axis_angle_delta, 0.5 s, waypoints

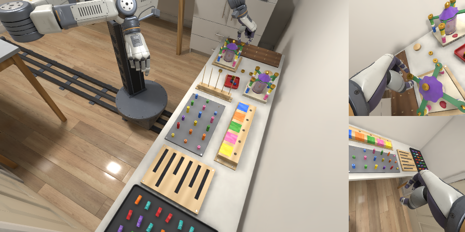R 485 -193 1010, 0 0 -100, 97 -26 0, 17, tips 15 24 125, 15 69 126, 6 43 74, -10 40 66, -22 39 60. L 512 424 922, 0 -1 -100, -84 -54 1, 16, tips 15 -25 124, 15 -68 126, 7 -44 74, -10 -41 66, -22 -39 60. Base. Camera 1014 -471 1517, -44 38 -81, 61 79 4

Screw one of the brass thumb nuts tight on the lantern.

right position: 0.0 0.0 0.0; gripper: 1.8; thumb: 0.0 0.0 0.0; index: 0.0 0.0 0.0; middle: 0.0 0.0 0.0; ring: 0.0 0.0 0.0; little: 0.0 0.0 -0.1
left position: 0.1 0.1 -0.3; rotation: 0.01 0.00 1.00 63.5; gripper: 1.6; thumb: 0.0 -0.1 0.0; index: 0.0 0.0 0.0; middle: 0.0 0.0 0.0; ring: 0.0 0.0 0.0; little: 0.0 0.0 0.0
base: 0.0 0.0 0.0
